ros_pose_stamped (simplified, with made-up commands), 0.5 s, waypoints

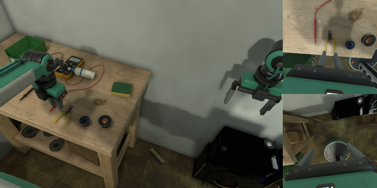R 575 59 225, 0 0 -100, 0 -100 0, 110. L 401 718 103, 1 -1 -100, -9 -100 1, 26. Camera 68 290 707, 64 17 -75, 34 -94 7
right_pose: {position: {x: 0.5752, y: 0.0590, z: 0.2255}, orientation: {x: 1.000, y: 0.000, z: -0.001, w: 0.001}}
right_gripper: {position: 0.1100}
left_pose: {position: {x: 0.4010, y: 0.7177, z: 0.1034}, orientation: {x: 0.999, y: -0.044, z: 0.006, w: 0.006}}
left_gripper: {position: 0.0260}

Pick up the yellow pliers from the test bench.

right_pose: {position: {x: 0.5752, y: 0.0589, z: 0.2255}, orientation: {x: 1.000, y: 0.000, z: 0.000, w: 0.000}}
left_pose: {position: {x: 0.4026, y: 0.7387, z: 0.0383}, orientation: {x: 0.999, y: -0.046, z: 0.006, w: 0.003}}
